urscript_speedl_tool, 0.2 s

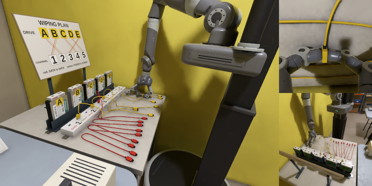R 57 444 992, -6 100 2, -95 -6 32, 4, tips 0 -16 157, 30 120 161, 0 11 159, -30 121 160. Base. Camera 454, 3 39 92, 100 -8 0

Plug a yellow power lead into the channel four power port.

speedl(in_tool([0.000, 0.001, -0.019, 0.00, 0.00, 0.00]), a=5)
rq_move(255)
set_thumb([0.000, 0.000, 0.000])
set_index([0.000, -0.021, 0.016])
set_middle([0.000, -0.005, 0.006])
set_ring([0.000, -0.023, 0.018])
set_base([0.000, 0.000, 0.00])
